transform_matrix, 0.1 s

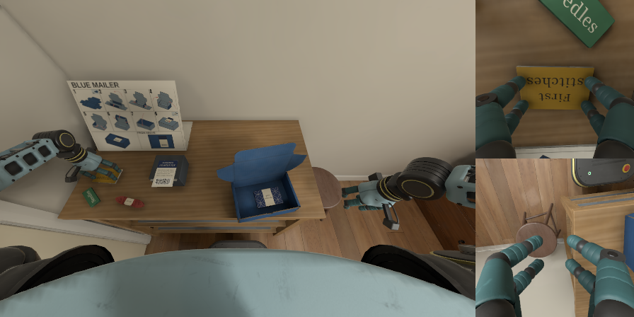R 276 -382 911, 9 0 -100, 11 99 1, 30, tips 18 -23 131, 19 23 131, -19 23 131, -19 -23 131. L 425 564 819, 0 0 -100, 6 100 0, 75, tips 19 46 132, 19 -45 132, -19 -45 132, -19 46 132. Base. Head 0 58. Camera 120 -1 1427, 53 0 -85, 0 -100 0
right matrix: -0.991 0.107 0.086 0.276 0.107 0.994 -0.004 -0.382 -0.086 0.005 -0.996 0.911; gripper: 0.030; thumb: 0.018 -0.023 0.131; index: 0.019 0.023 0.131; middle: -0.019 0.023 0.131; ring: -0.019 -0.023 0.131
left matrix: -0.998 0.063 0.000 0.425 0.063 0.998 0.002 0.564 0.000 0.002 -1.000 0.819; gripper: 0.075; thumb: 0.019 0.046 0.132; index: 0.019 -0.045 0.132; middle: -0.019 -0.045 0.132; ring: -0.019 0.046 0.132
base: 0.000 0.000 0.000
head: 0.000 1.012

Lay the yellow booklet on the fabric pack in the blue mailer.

right matrix: -0.990 0.107 0.087 0.276 0.107 0.994 -0.004 -0.381 -0.087 0.006 -0.996 0.911; thumb: 0.018 -0.022 0.131; index: 0.019 0.024 0.131; middle: -0.019 0.022 0.131
left matrix: -0.998 0.064 -0.002 0.425 0.063 0.998 0.002 0.565 0.002 0.002 -1.000 0.826; gripper: 0.060; thumb: 0.019 0.036 0.132; index: 0.019 -0.028 0.132; middle: -0.019 -0.028 0.132; ring: -0.019 0.029 0.132
